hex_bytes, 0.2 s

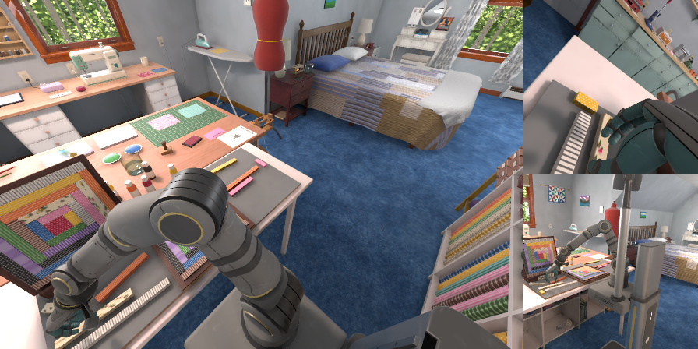R -434 598 94, 5 100 2, -91 6 -42, 28, tips 13 19 105, 20 59 105, 5 60 105. Base. Camera 670, 0 69 72, 100 0 0

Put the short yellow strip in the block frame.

8F59C48157B57E5645A5C800800800800800800800800800800800800
